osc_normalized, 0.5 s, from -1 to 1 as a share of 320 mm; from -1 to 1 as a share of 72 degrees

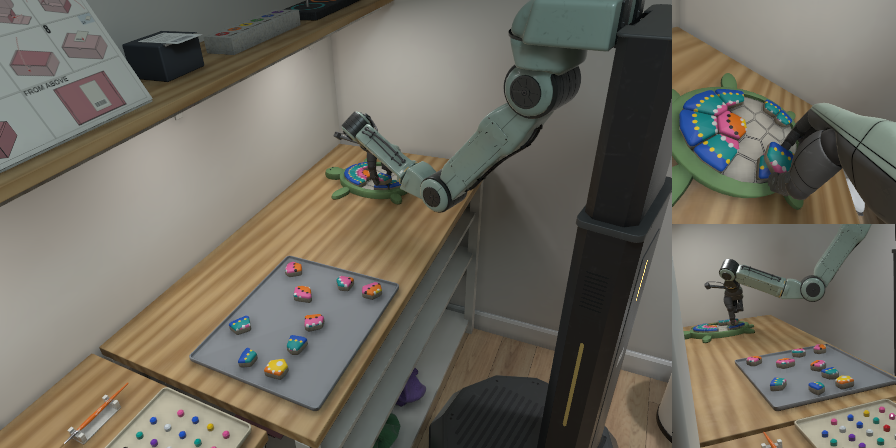R 648 -217 64, 0 -2 -100, -10 -99 2, 25, tips 19 24 148, 20 85 150, 8 52 85, -13 48 75. Base. Camera -294 1056 893, 57 -62 -53, -77 -63 -9

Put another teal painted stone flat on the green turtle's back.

[0.045, -0.059, 0.112, -0.023, -0.001, 0.070, 0.82, 0.000, 0.006, 0.000, 0.000, -0.003, 0.000, 0.000, 0.000, -0.017, 0.000, 0.004, -0.013, 0.000, 0.000, 0.000]
